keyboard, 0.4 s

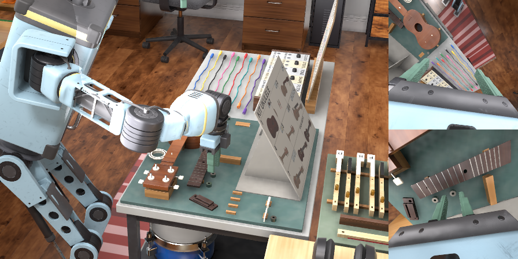R 69 1026 1587, 0 100 0, 41 0 91, 28. L -52 668 2068, 0 100 0, -39 0 92, 110. Base. Camera 1878, 1 49 87, 100 -1 0

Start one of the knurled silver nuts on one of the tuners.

R> a1 f9 w1
